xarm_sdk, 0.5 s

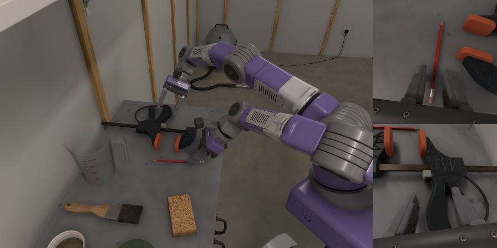R 222 -706 49, 69 30 -66, 64 -67 37, 56. L 276 -464 32, 51 -39 -77, -61 -79 0, 30. Camera 631 32 685, -43 -63 -65, -82 57 -2
right.set_servo_cartesian([222.0, -706.2, 49.0, 150.3, -41.0, 64.1])
right.set_gripper_position(506)
left.set_servo_cartesian([275.9, -463.9, 31.9, 180.0, -40.1, -37.4])
left.set_gripper_position(268)

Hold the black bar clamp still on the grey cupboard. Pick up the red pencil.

right.set_servo_cartesian([229.1, -707.1, 34.8, 150.3, -40.9, 64.0])
left.set_servo_cartesian([272.4, -461.3, 17.3, 179.9, -40.1, -37.4])
